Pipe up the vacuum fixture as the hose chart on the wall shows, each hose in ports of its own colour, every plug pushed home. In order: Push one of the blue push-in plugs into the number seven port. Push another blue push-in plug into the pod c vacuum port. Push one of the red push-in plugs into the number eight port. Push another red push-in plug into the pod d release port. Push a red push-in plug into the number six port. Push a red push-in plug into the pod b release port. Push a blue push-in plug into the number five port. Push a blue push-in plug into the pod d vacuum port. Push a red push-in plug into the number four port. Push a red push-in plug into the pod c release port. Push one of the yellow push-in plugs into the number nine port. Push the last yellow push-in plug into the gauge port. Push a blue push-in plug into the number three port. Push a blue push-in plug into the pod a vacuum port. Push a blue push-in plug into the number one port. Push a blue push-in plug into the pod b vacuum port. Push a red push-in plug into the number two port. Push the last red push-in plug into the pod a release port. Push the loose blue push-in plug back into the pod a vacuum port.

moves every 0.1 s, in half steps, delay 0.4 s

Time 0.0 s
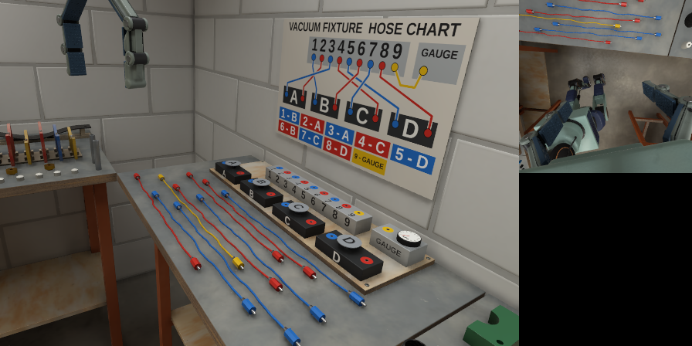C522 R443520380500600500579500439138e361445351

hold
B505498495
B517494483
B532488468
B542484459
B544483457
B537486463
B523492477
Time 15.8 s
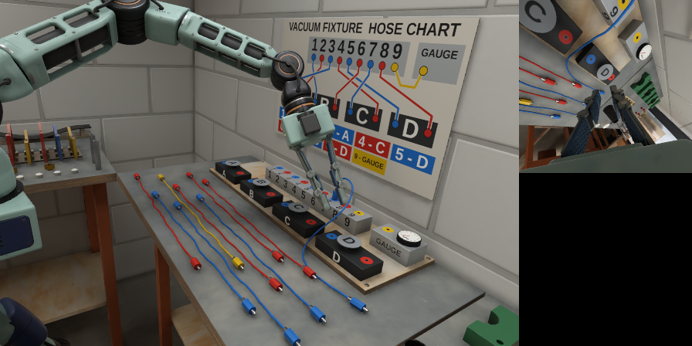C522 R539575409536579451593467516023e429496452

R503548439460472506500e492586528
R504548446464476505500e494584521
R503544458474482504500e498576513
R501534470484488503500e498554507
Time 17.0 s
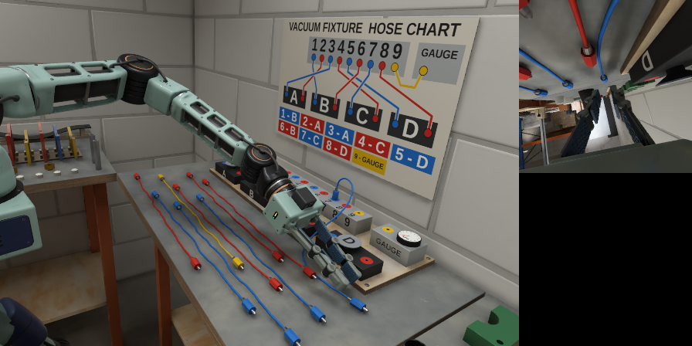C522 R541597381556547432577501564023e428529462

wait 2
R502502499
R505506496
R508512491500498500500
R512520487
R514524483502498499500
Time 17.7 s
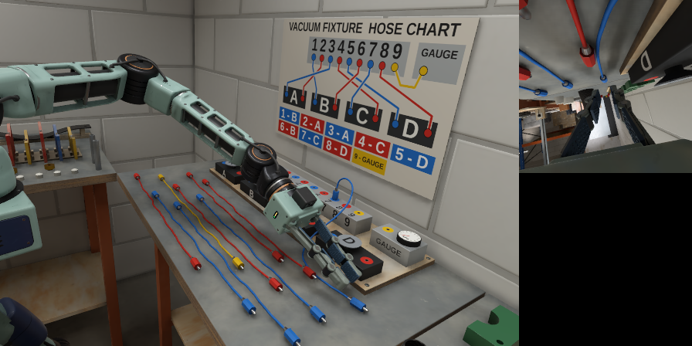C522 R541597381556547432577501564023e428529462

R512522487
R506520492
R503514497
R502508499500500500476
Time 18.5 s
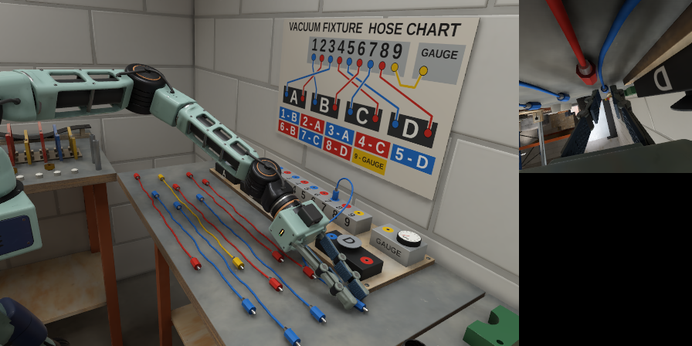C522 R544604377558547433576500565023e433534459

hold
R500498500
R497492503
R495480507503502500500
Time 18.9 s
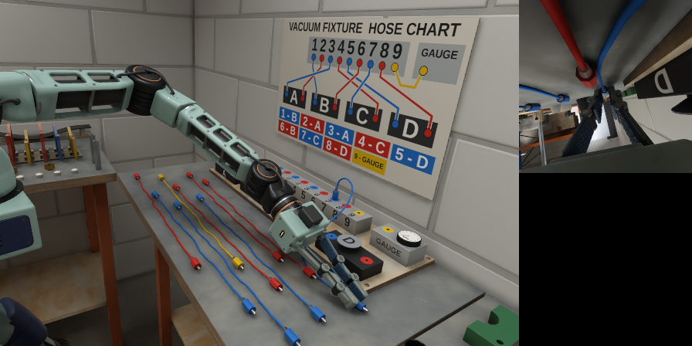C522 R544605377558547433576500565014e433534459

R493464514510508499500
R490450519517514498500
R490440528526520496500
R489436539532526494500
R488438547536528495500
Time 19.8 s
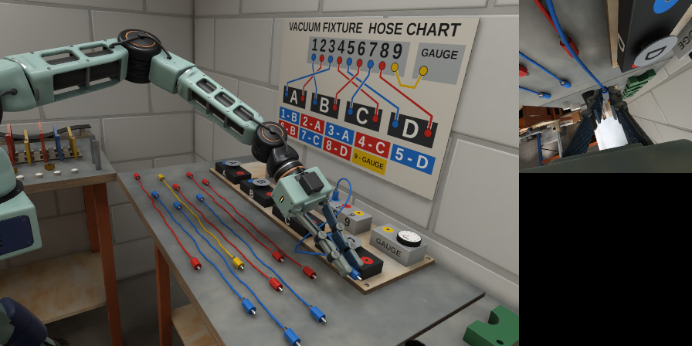C522 R542590384550558435584486552014e432513457

R485462558540530494500
R481474564540532494500
R480486568541532496500e493470485
R478492572543532495500
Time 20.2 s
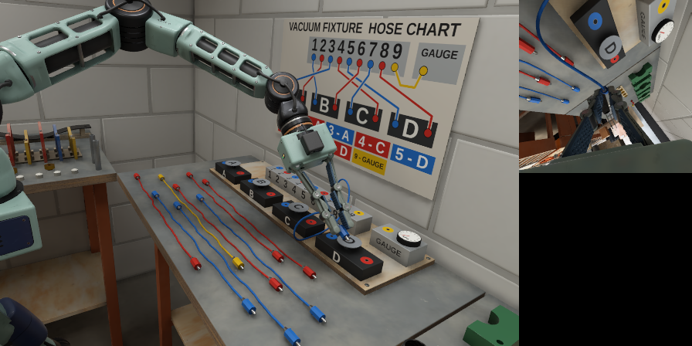C522 R538577396538574444592471525014e430497452

R477494571543532495500
R475494566543532495500
R475496566543532495500
R477500565540530494500e478472490
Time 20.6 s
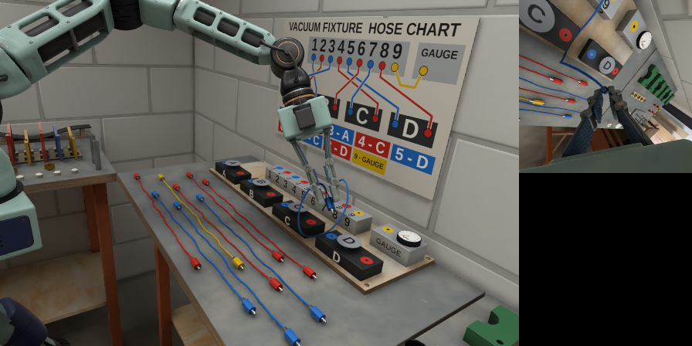C522 R534571410531587461593463492014e428487448

R474506565540530494500e477474491
R474516562540530494500e478474490
R476524558540530494500
R478532557540530494500
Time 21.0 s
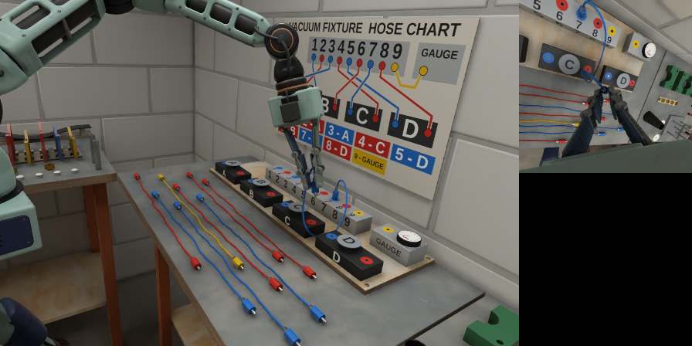C522 R529570425529594483585467459014e425480444

R476536552537528494500
R477538547533526495500
R482538540527520495500
R487538527519512497500e506500495
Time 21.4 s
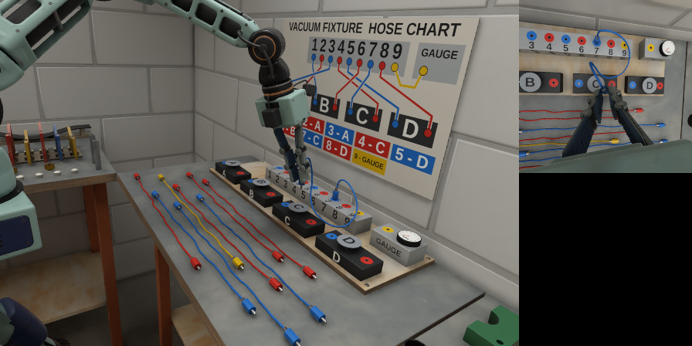C522 R524573439532595505570480432014e420474442

R492534515510506499500e508508503
R497526508e510508502
R500516503
R498508501500500500500
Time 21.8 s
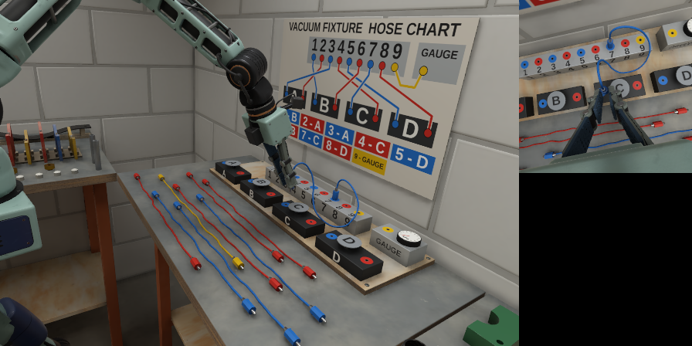C522 R519581450539590522555496417014e419470439

hold
R500500500
hold
R500502500
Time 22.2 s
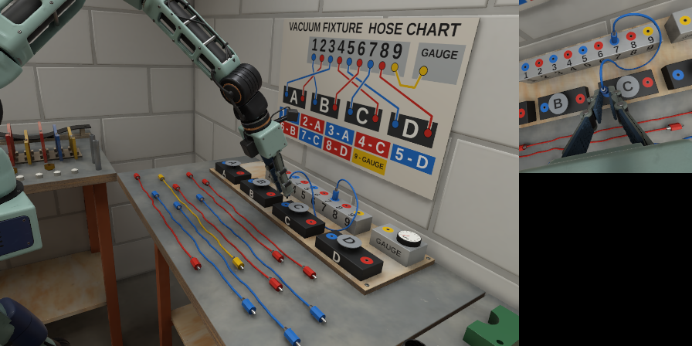C522 R518587452539589525553500415014e421472439

R502510499
R500520497
R500522500
R500520500
R500518503500500503500
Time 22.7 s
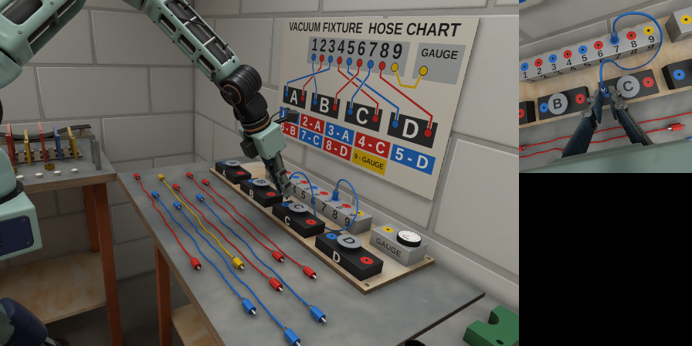C522 R518588452540589524553500415014e421472439

R500524503
R498530504
R495536504498498504500
R495536504
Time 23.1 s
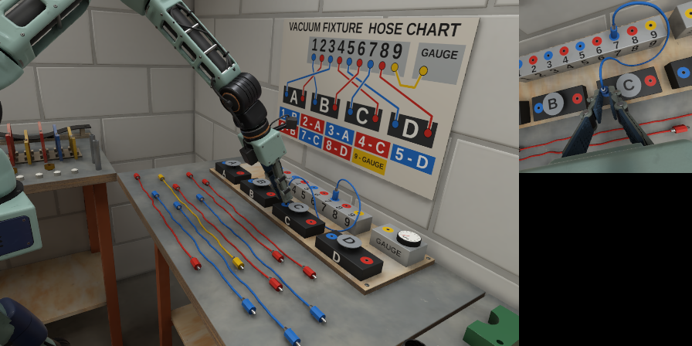C522 R518592452540588525553500415014e423474439

hold
R497512503
R497500500497500503500
R497492500498500501500
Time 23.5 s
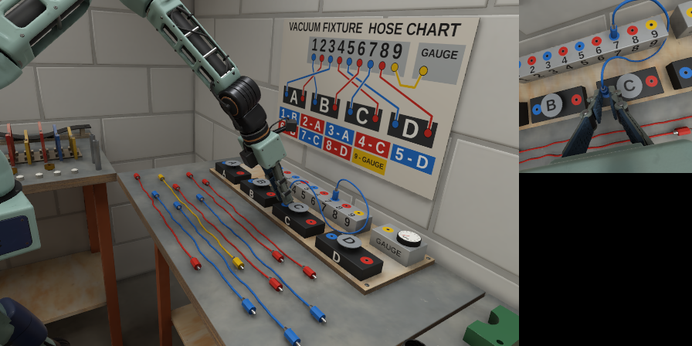C522 R518593452540588525553500415015e424475439

R497488497500500500500
R497488497502500499500
hold
hold
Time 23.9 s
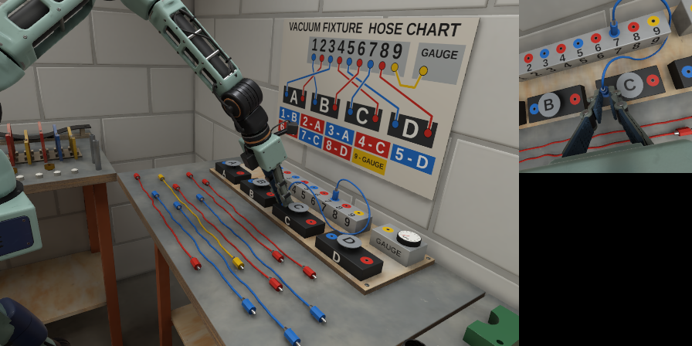C522 R518594452539589524553500415014e424475440

hold
R497496500
R496504501500500503500
R497510503
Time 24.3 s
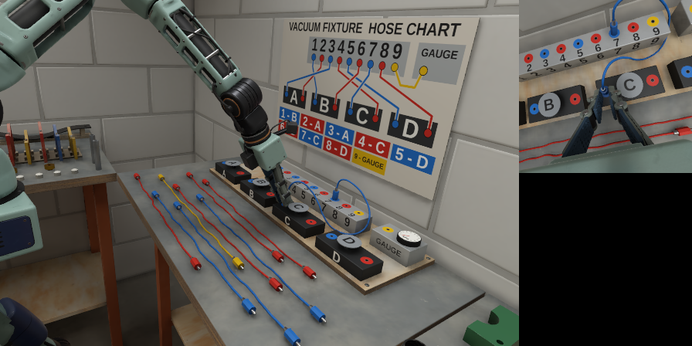C522 R518594452539589524553500415014e424474439

R497516503
R496508501e499508508
R497500500
R497496500500500500500
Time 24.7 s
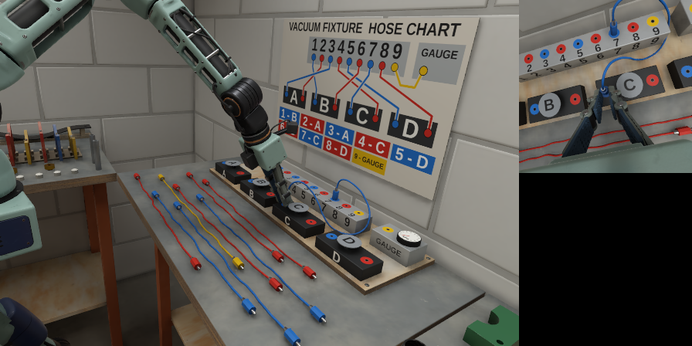C522 R518594452539589524553500415014e424475440

R499494498
hold
hold
R500500500
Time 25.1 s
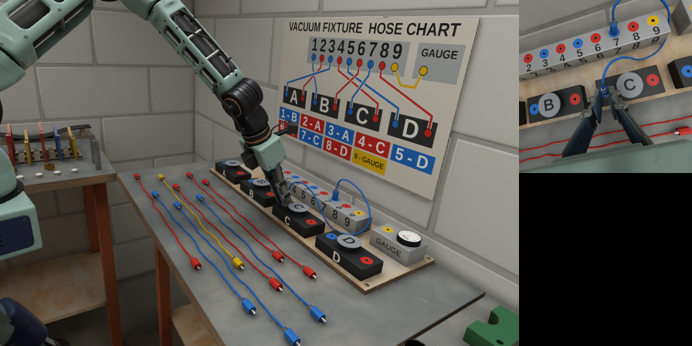C522 R518594452539589524552500415014e424475441

hold
hold
hold
R500500500500500500510
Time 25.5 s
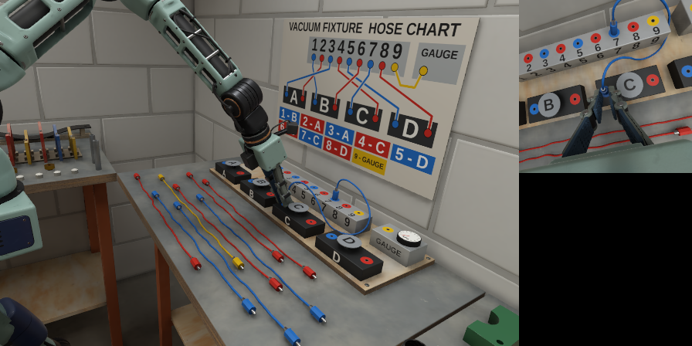C522 R518594452539589524553500415014e424475440

R500500500500500500509
hold
hold
R499496498
R495488497
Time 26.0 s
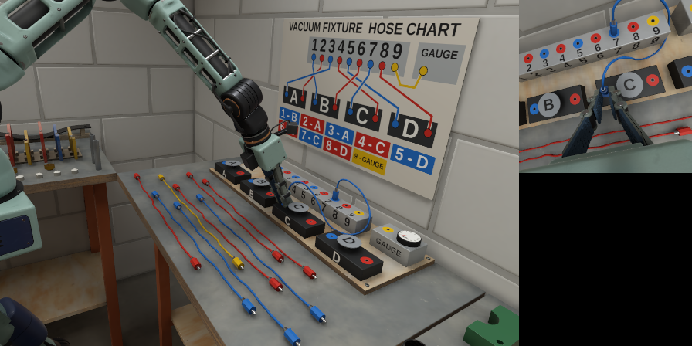C522 R518594452539589524553500415015e424475440

R489478494
R484464490497498500500
R480452489491494502500
R478446487483488504500
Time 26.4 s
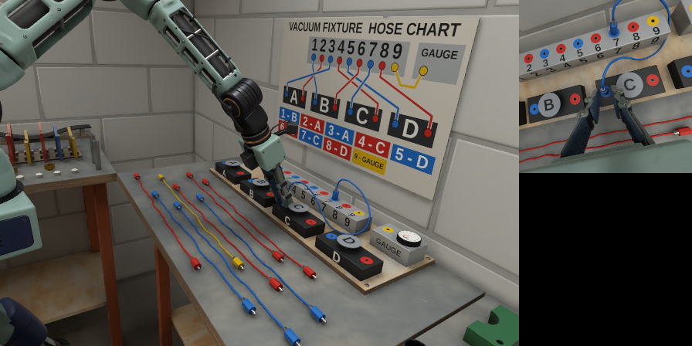C522 R518594452539589524553500415023e424475440

R483454483473480508500
R492470478464474510500e476522537
R500486473458472510500e491538545
R508502467458470510500e504544541
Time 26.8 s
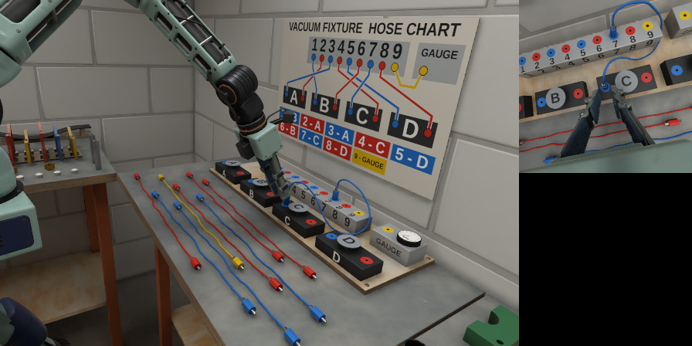C522 R515587450538589523554498416023e419470438

R513510463458470510500
R516514460458470510500
R514516461460472509500
R511516461460472509500
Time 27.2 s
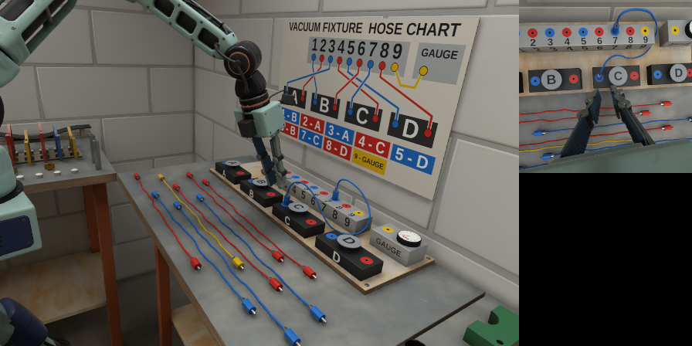C522 R513579445530595506569483430023e413473445

R511516461460470509500
R513516460458470510500
R513516460458472510500
R511518461460470509500
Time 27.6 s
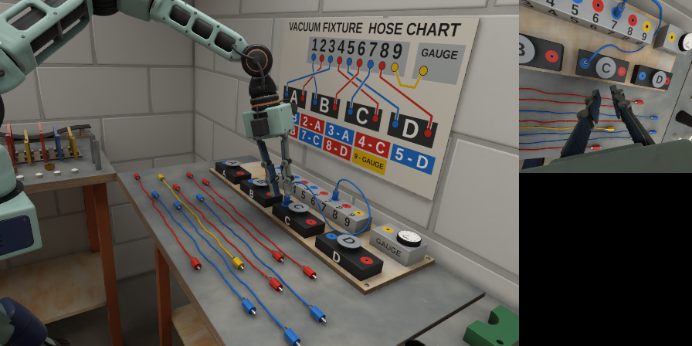C522 R515582437524595482584470454023e417483451

R510518460458470510500e497558530
R511518458458470510500e494562529
R511520458458470510500
R510520457457468508500
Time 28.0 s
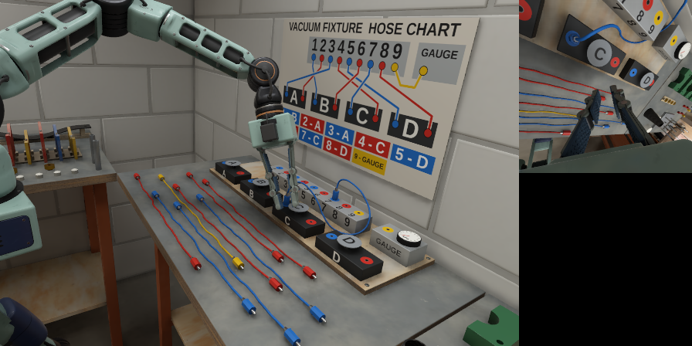C522 R518585428523588459593468484023e419493457

R507520457457468508500
R507522457458470510500
R509522458463472509500
R510522457467476508500
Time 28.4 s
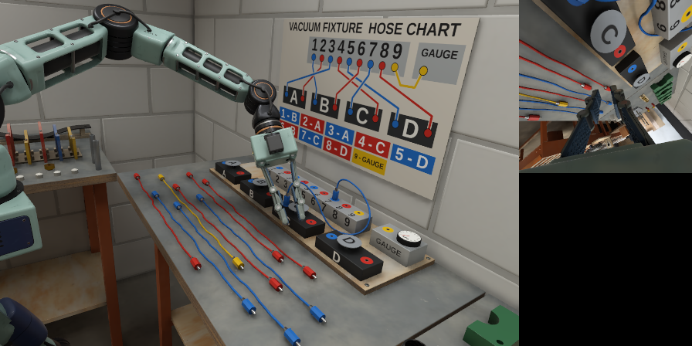C522 R521589418529574439596476516023e418506463

R508518464476482505500
R506512473486490502500
R504508483493494501500
hold
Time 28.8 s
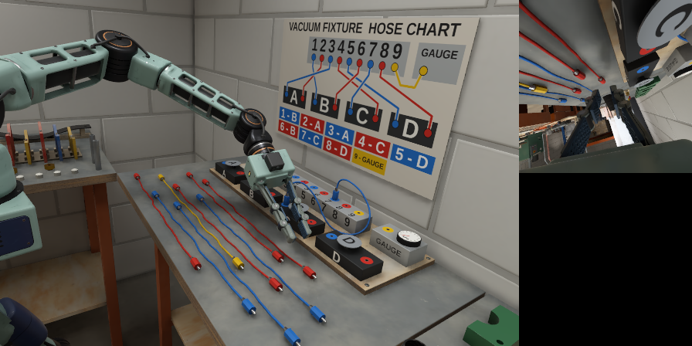C522 R523594409540555427590492543023e415519467

hold
R500500500
hold
R500502497
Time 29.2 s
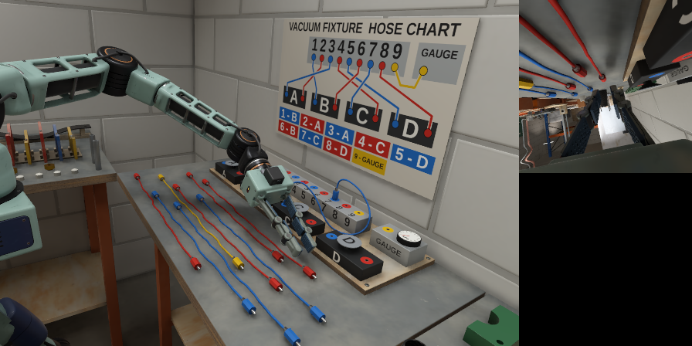C522 R524597403545547424586500552023e414526469

R503508495
R506516489
R510522484499500498500
R510524484e509528498
R506522489e504526499
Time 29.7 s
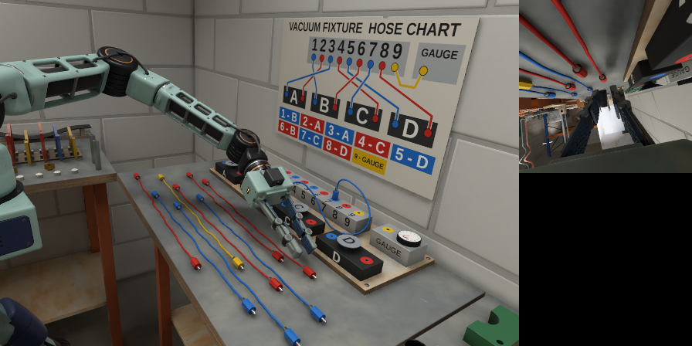C522 R524597402546547424586500552023e414526469

R505518493e504516499
R502514496
R502508499500500500476
hold
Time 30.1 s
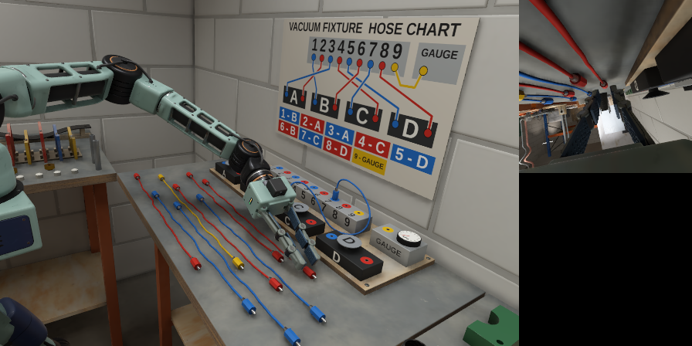C522 R526602399546546424586500552023e416530468

hold
hold
hold
hold
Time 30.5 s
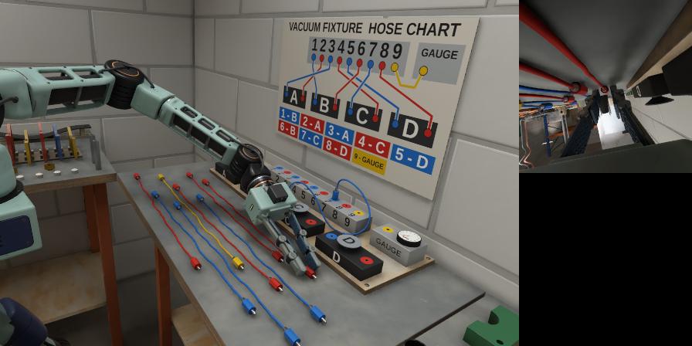C522 R527604398546546424586500552021e417533468

R498496501
R497490503
R497478508506504500500
R498464513513510497500
R499452517522516494500
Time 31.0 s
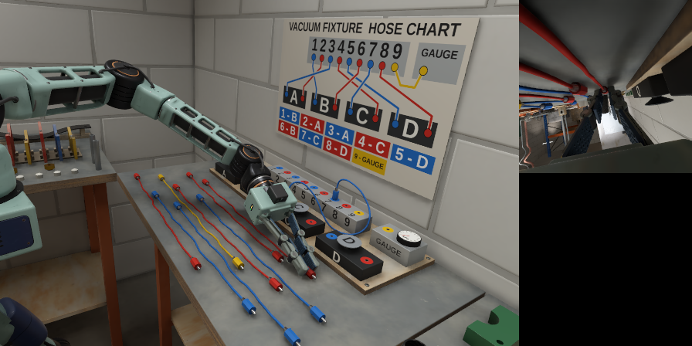C522 R527604398546546424586500552014e417533468

R504448523529520494500
R512448529534526494500
R520452533537528491500
R526454536539528490500
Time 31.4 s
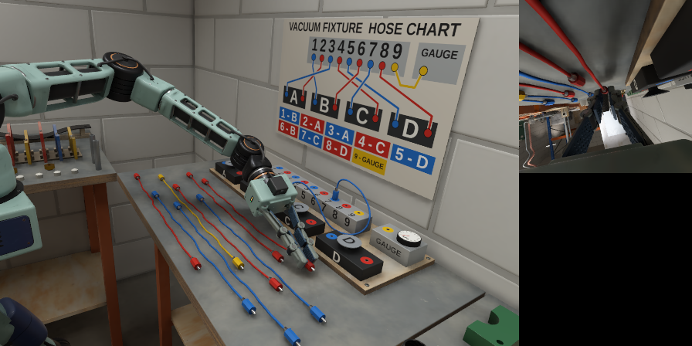C522 R526600400544549425587497549014e417527467

R526456536539528490500e535446461
R526458536540528491500e534452460
R528462539540528491500e533458458
R527468540542528490500e534464460
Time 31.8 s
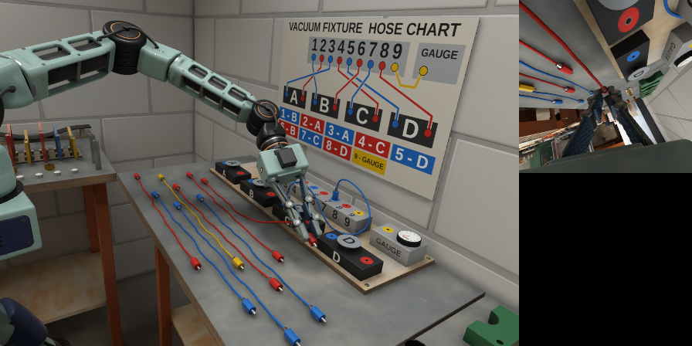C522 R528589406534565432594482529014e423510462

R528474542542530490500
R528480542539528490500
R528482542540528489500
R527482540542530490500
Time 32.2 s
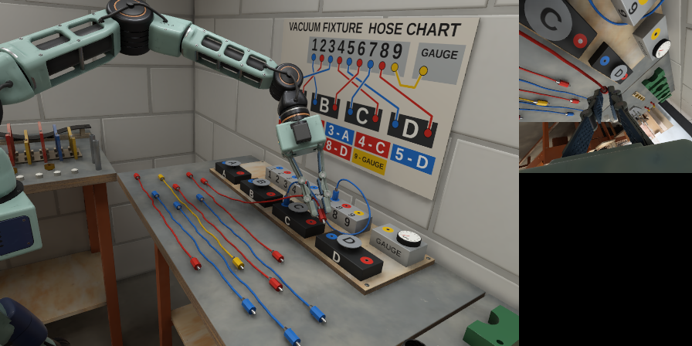C522 R534579414526581447595470501014e431500453

R527482540542528490500
R527484540542528490500
R525484541542528490500
R524484540540530489500
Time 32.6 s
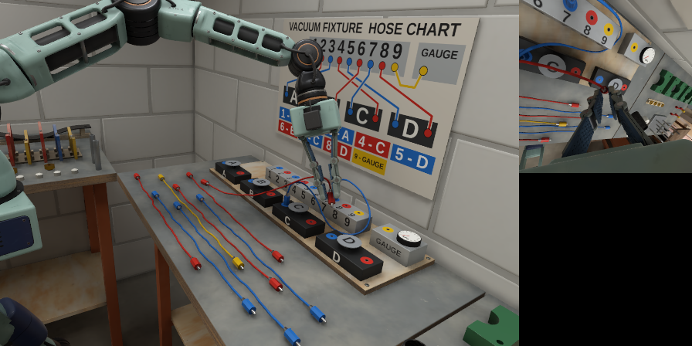C522 R540575424523592468590467470014e437494445

R524486540540530489500
R521488540542528490500e500482484
R523490538539526490500
R520498535533524492500
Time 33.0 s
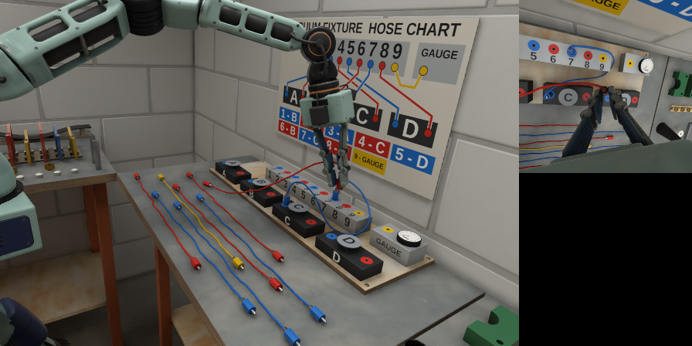C522 R546571433526596493577475442014e441489438

R515512529524518495500
R511532522517512496500
R507550515510506496500
R505558509
